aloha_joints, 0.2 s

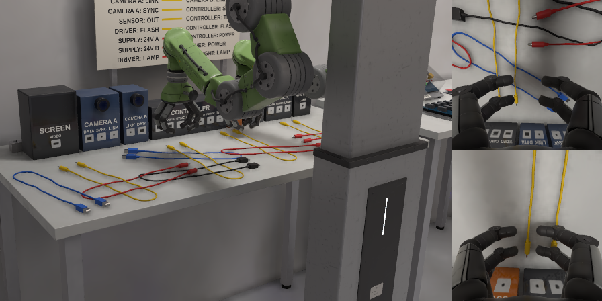R joints -9 -3 60 48 49 -133 -36, 529 -126 23, -1 0 -100, -6 100 0, 28, tips 18 -22 131, 18 22 131, -18 22 131, -18 -22 131. L joints 0 -35 83 67 114 155 25, 427 195 85, 0 0 -100, 0 100 0, 40, tips 18 28 130, 18 -27 130, -18 -27 130, -18 27 130. Torso joints 727. Base. Camera -963 1061 551, 76 -57 -30, -59 -80 2
[-0.006, -0.603, 1.445, 1.170, 1.998, 2.697, 0.428, 0.31, 0.018, 0.028, 0.130, 0.018, -0.027, 0.130, -0.018, -0.027, 0.130, -0.018, 0.027, 0.130, -0.157, -0.059, 1.043, 0.846, 0.853, -2.319, -0.621, 0.22, 0.018, -0.022, 0.131, 0.018, 0.022, 0.131, -0.018, 0.022, 0.131, -0.018, -0.022, 0.131, 0.727, 0.000, 0.000, 0.000]

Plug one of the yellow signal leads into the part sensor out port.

[-0.006, -0.603, 1.445, 1.170, 1.998, 2.697, 0.428, 0.32, 0.018, 0.028, 0.130, 0.018, -0.028, 0.130, -0.018, -0.028, 0.130, -0.018, 0.028, 0.130, -0.162, -0.079, 1.024, 0.863, 0.823, -2.268, -0.597, 0.18, 0.018, -0.021, 0.131, 0.018, 0.017, 0.131, -0.018, 0.017, 0.131, -0.018, -0.017, 0.131, 0.727, 0.000, 0.000, 0.000]
